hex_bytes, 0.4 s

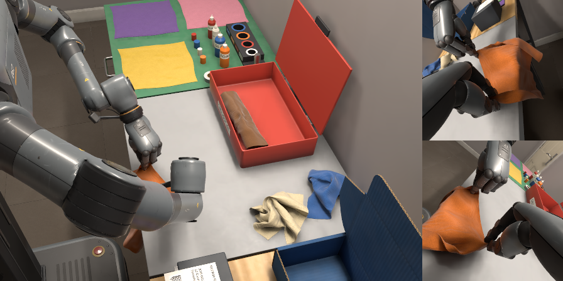R -71 925 709, 1 100 1, -11 0 99, 0, tips 13 41 123, 24 49 124, 6 45 63, -14 43 56. L -179 949 826, -1 100 0, -69 -1 72, 0, tips 16 -40 124, 24 -51 125, 6 -45 64, -14 -43 56. Base. Camera 971, 0 72 69, 100 -1 0

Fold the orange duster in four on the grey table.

7CF8787C582D8057B1FFF80080080080080080080080080080080080074F85875D8257FF86BFFF800800800800800800800800800800800800800800800
